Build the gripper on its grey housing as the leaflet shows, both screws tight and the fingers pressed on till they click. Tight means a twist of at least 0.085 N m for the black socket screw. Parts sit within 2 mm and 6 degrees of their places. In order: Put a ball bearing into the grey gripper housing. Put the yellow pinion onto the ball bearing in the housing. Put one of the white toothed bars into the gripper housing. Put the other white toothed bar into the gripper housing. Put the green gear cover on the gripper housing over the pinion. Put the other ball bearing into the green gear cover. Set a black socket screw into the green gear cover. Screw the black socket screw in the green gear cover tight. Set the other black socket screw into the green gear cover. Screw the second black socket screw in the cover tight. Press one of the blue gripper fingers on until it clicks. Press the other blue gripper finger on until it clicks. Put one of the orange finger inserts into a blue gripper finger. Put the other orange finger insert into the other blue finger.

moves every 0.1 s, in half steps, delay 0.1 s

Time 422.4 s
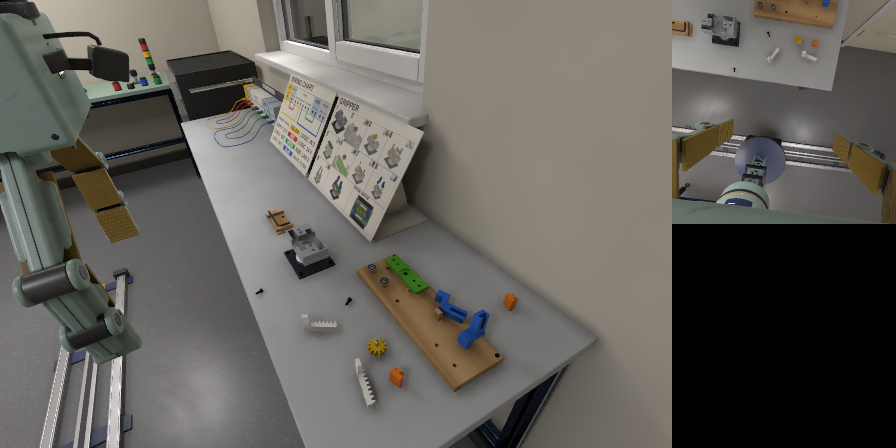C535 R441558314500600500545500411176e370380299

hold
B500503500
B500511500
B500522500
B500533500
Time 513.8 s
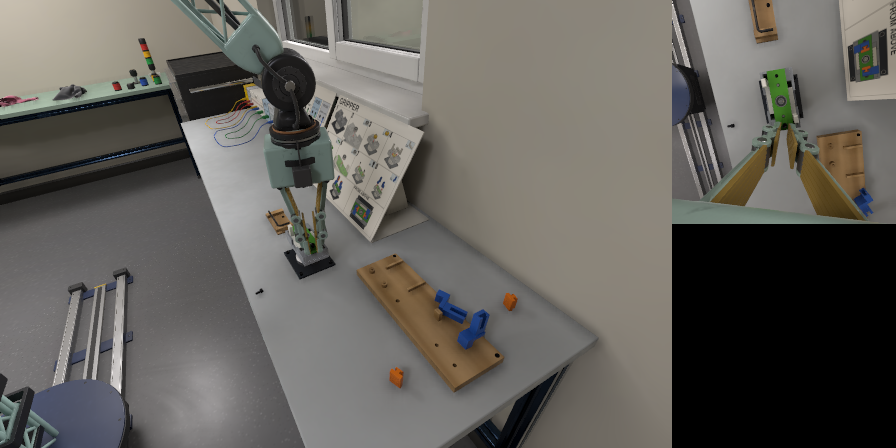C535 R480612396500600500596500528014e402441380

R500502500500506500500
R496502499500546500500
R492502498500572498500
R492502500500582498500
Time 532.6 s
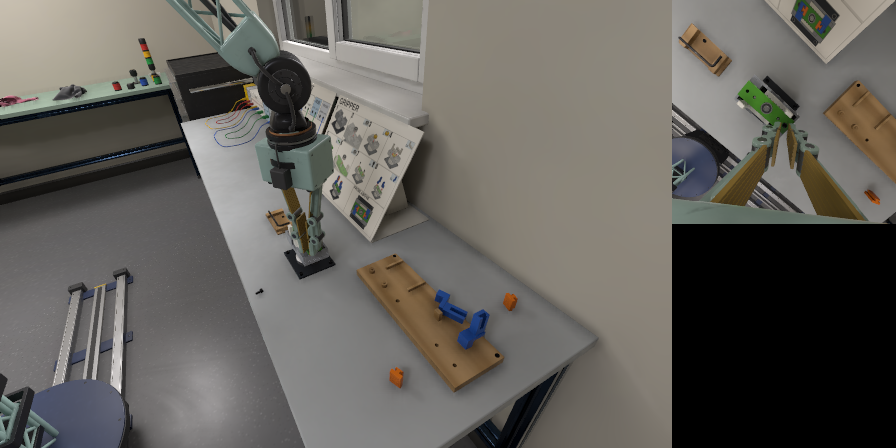C535 R478613396500600500597501474014e401440380

R508500500500420500500
R510502500500420500500
R508502502500424500486
R504500501500454498500
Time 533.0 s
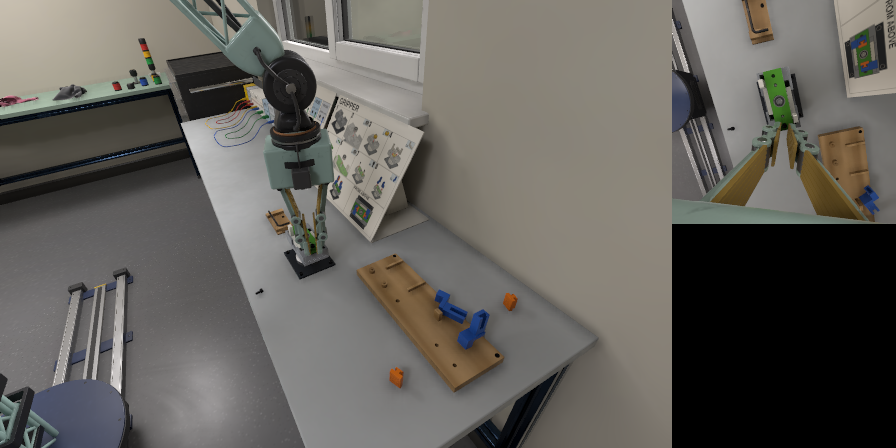C535 R480613396499600500596501530014e402441380

R500500500500492498500
R496502499500536500500
R494500499500566500500
R492500500500580500500
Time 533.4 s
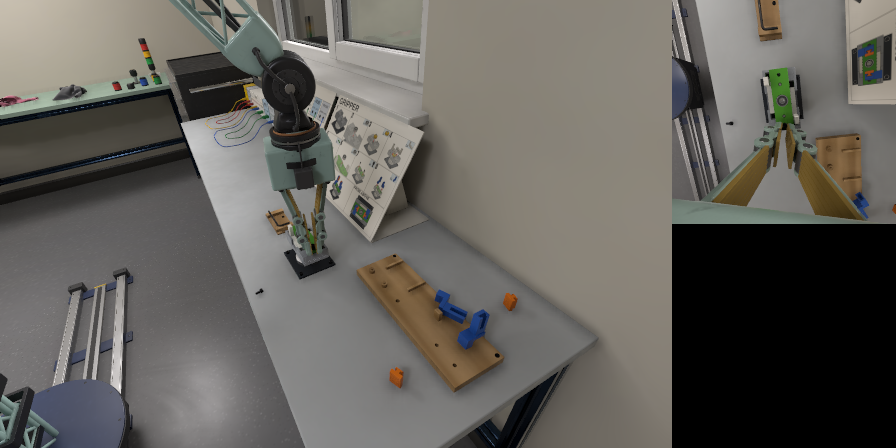C535 R479613396500600500600500508008e402441380

R491500502500584500500
R493500503500584502500
R493500503502582502500
R495500505502580502500
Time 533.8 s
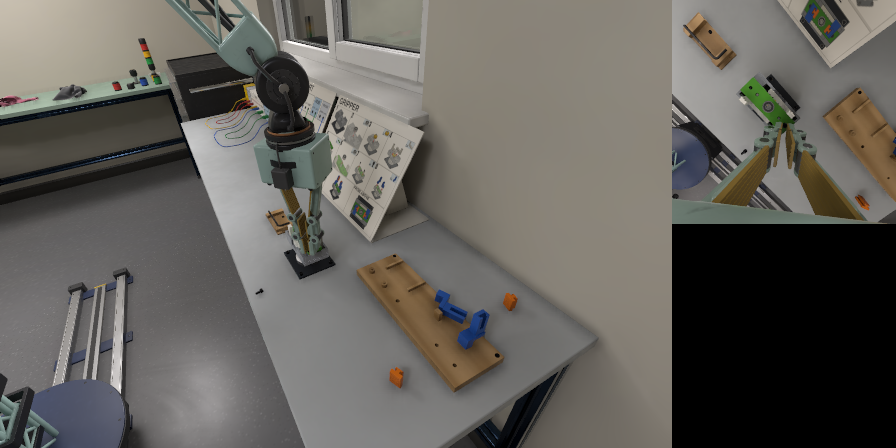C535 R477613396500600499586499448008e401440380

R495500505502582500500
R496500507500582500500
R497500505502582500500
R498500508502582500500
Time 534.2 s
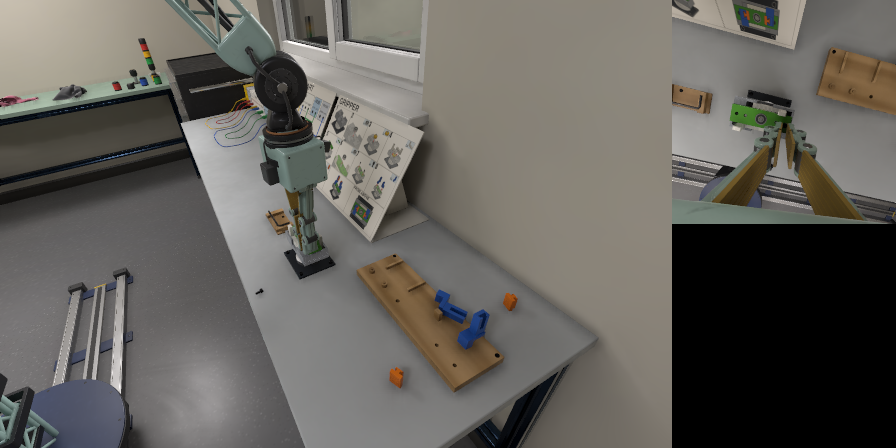C535 R476613398500600499541499409008e400439381

R501500506502582500500
R501500506502576500510
R502500502502546500505
R502502500500508500500
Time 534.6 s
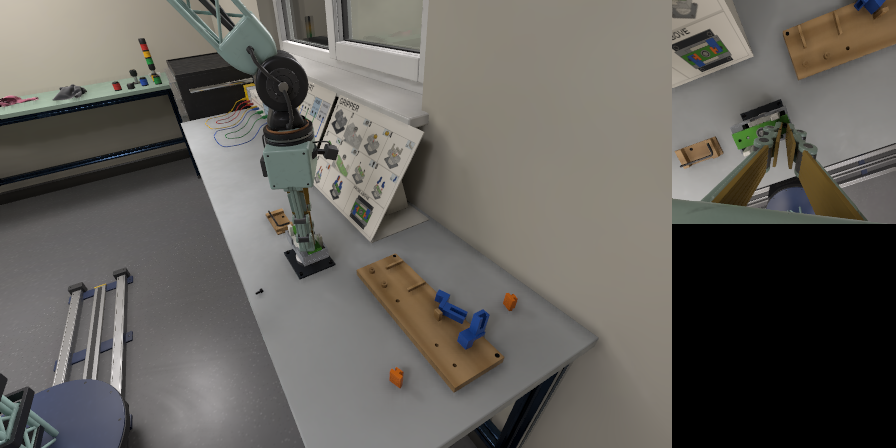C535 R476613399500600500491500400019e400439382

R501504496500466500500
R499502494500434500500
R500502490500418500500
R502502492500416500500
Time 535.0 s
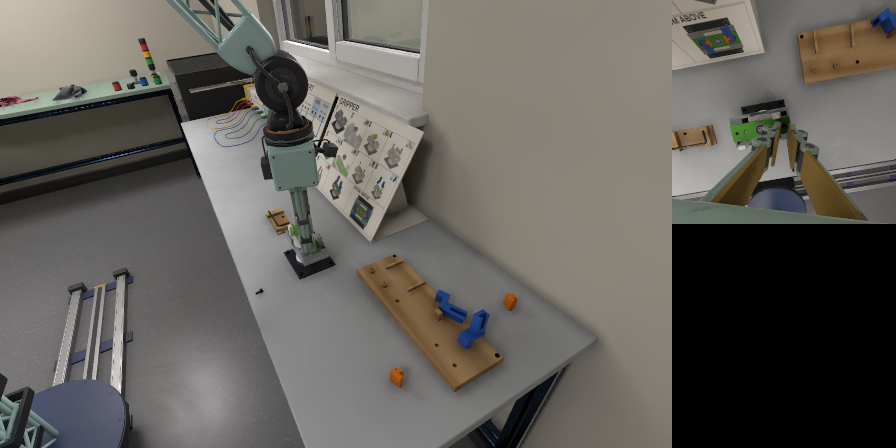C535 R476613398500600500531500405014e400439381

R504502493500418500500
R506502493500418502500
R507502495500418502500
R507502495500418500500
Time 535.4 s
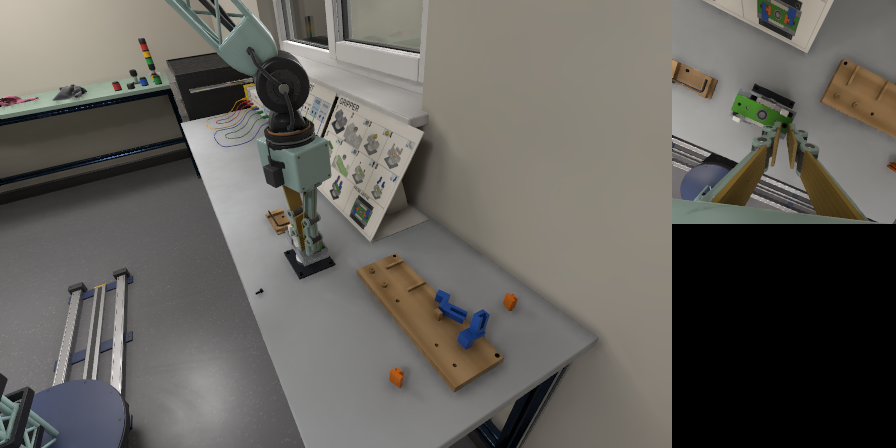C535 R477613396499600500580501440014e401440380

R507502497500418498500
R506502499500418500500
R508502500500418500500
R508502500500420500500
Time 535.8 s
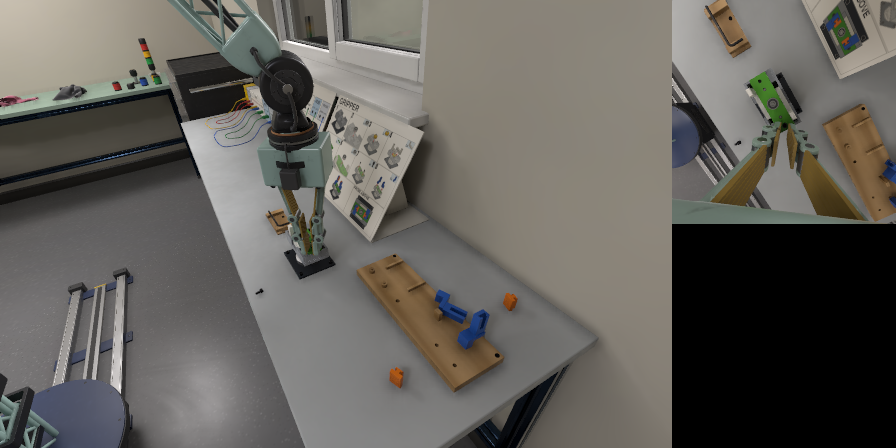C535 R479613396500600500600501497014e402441380

R508502502500424500486
R504502501500454500500
R500502500500492498500
R496502499500536498500
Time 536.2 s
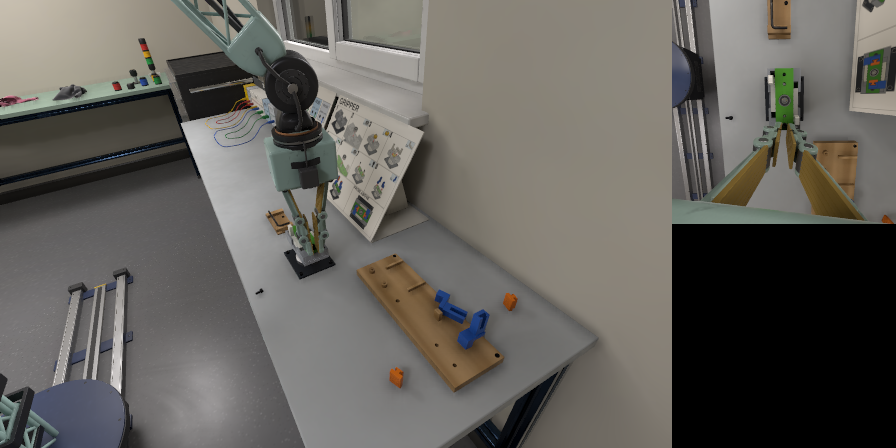C535 R480613396500600500595500530009e402441380

R494502501498568500500
R492502500500582500500
R491502502500582500500
R493502503500582502500
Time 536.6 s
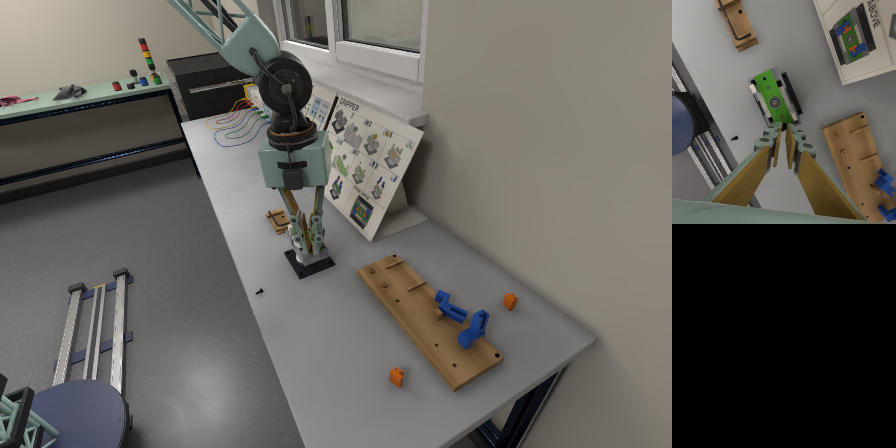C535 R478613396501600500597499477008e401440380

R493502505500584502500
R495502505502584500500
R495502505502584500500
R496502507500582502500
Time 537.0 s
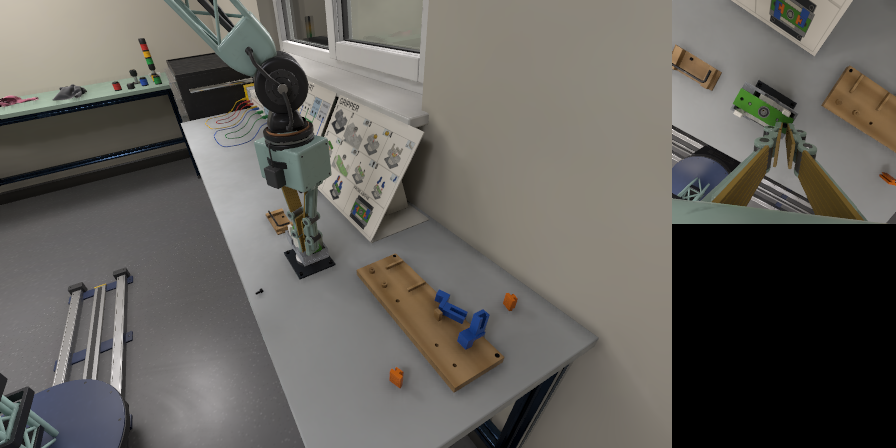C535 R476613397500600500566500425008e401439381

R498502508500582500500
R498502508500582498500
R500502508500584498500
R503502507502578500510
